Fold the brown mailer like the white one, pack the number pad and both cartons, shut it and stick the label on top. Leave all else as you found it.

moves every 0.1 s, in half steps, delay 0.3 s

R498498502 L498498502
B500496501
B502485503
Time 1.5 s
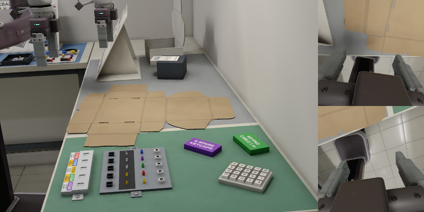C521 R413579556500600500490500400094e383461572 L449582627500600500491500400094e411472651

B504470506
B506457508
B506447510
B507441511
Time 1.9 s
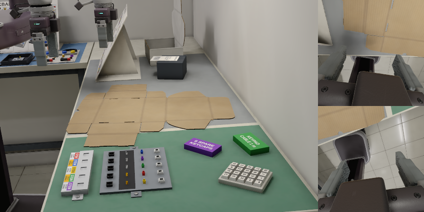C521 R414578554500600499491499400094e383461570 L449582625500600499492499400094e411472649

B508439512
B508442512
B507449510
B505458508
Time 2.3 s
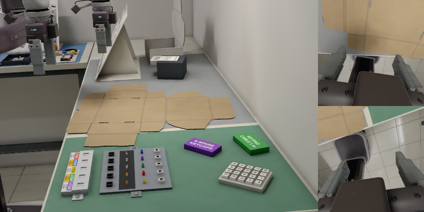C521 R417579532500600500494500400094e386461550 L450582604500600500495500400094e411473630

B503472505
B501487503
hold
hold
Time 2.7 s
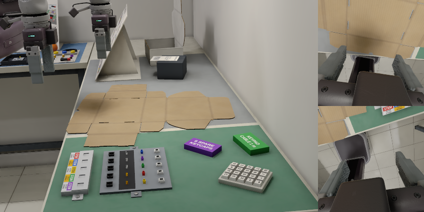C521 R421579513499600500496500400094e389461530 L452582586500600500497500400094e412472610

hold
hold
hold
hold
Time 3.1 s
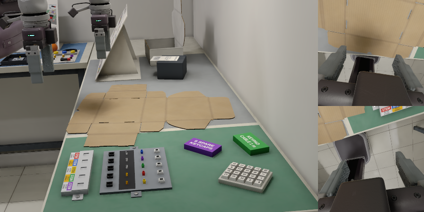C521 R421578513500600500497500400094e389461527 L452582587500600500498500400094e412472608

hold
hold
hold
hold
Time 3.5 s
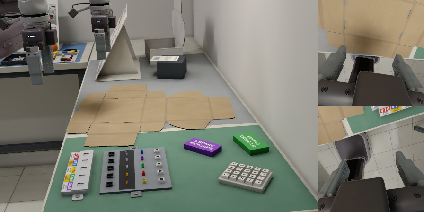C521 R421579512499600500497500400094e390461527 L452582585500600500498500400094e412472607

R510502525500500500477 L484498543500500500477
R523506547500500500460 L469498588500500500460
R527506563500500500460 L460498613500500500460
R527506563500500498460 L460498613500500500462
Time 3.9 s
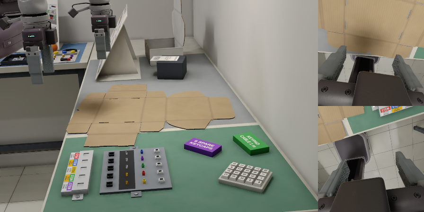C521 R421579513499600500497500400094e390461527 L452582586500600500498500400094e413472607

R529506560 L460498611
R529508558502500498475 L462498609502502500477
R529508558 L462498609
R526506555 L463498603
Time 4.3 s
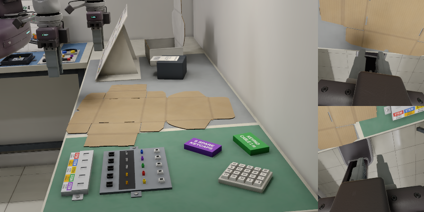C521 R427580524500600499497499400024e394463531 L444582608500600499498499400023e409467618

R517502536 L475498566
R506500515 L488498528
hold
hold
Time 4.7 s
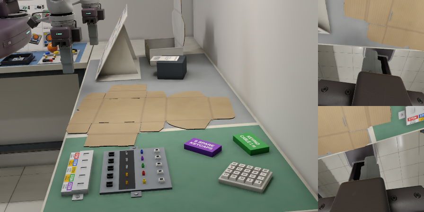C521 R434582536500600500497500400000e398465537 L437582629500600499497499400000e405464630

hold
hold
R496498501
R496496501
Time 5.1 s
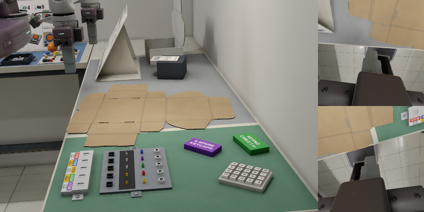C521 R434582536500600500497500400000e399465538 L437582630500600500497500400000e404463632

hold
hold
hold
R496504501 L498502500
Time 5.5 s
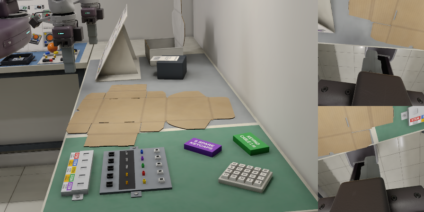C521 R434582536500600500497500400000e399465537 L437582631500600500497500400000e404463632

R496516501e500518500 L498514500e500516502
R498532500e500534500 L496532501e500532502
R500544500e504546499 L496546501e504546501
R500548500e506546501 L498548500e506546501
R498546500e504544499 L500544500e504544501
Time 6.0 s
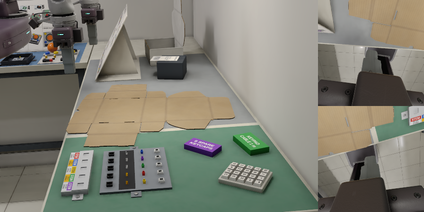C521 R433583537500600500497500400000e399466538 L437583631500600500497500400000e405464632

R498540500e500542500 L498540500e500542500
R498538498e500540500 L498540500e500542500
R498536498e498540500 L496538501e498540500
R498528500e492536501 L498528500e490534501
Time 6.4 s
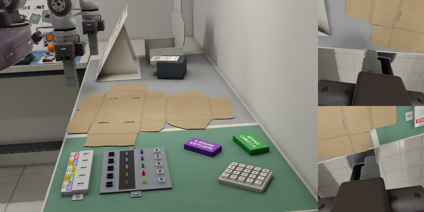C521 R434594537500600500497500400000e400475538 L437594631500600500497500400000e406474632

Re490520501 Le490518501
hold
hold
hold
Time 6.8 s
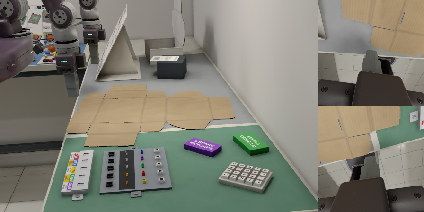C521 R434601536500600500497500400000e399484537 L437601631500600500497500400000e405482632

hold
R542512496 L542512500
R584526492 L585524502
R607534488 L612532504
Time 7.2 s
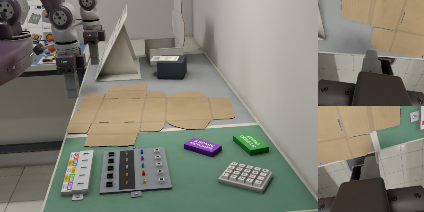C521 R434601536500600500497500400000e399484538 L436601631500600500497500400000e404483632

R609534488 L614532503
R607532488 L609530502
R606530490 L606530503
R604530491 L606530503
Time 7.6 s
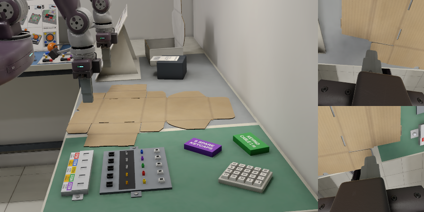C521 R447606535500600500497500400000e409491537 L451606631500600500497500400000e414489632

R603532489 L607532502498500498500
R598546490 L600544503
R582558492500500498500 L583558502
R548568495 L551568501
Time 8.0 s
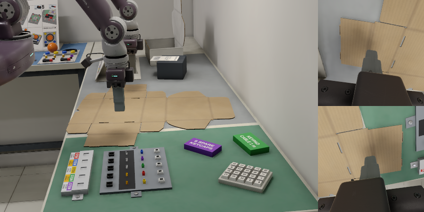C521 R470612533499600500497500400000e424504536 L473612632499600500497500400000e428503632

R518568497 L518568499
R500552498500500498500 L500552500
R496530499 L496530501
R496512501 L498512500
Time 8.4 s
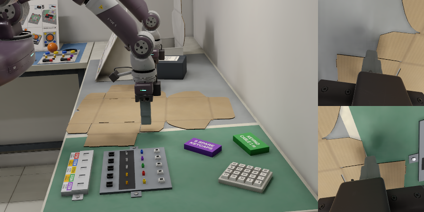C521 R487624531499600500497500400000e435521535 L491624632499600499497499400000e439520633

hold
hold
R497506507 L497504494
R498502512 L498502488
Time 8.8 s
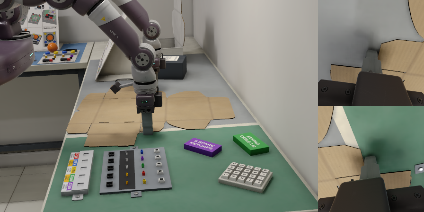C521 R487630531500600500497500400000e436526534 L491630632500600499497499400000e440526633

R498502516 L498500484
R498500514 L498500486
R498496510 L497496490
R498492510 L497490490
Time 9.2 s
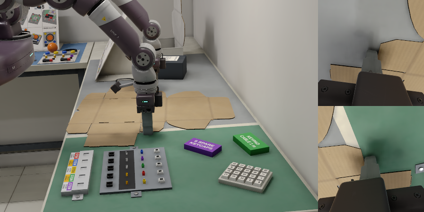C521 R487630532500600500497500400000e436526535 L491630631500600500497500400000e440526632

R498480512 L497480490
R496472515 L496472488
R496468517 L496470484
R496470517 L497470482
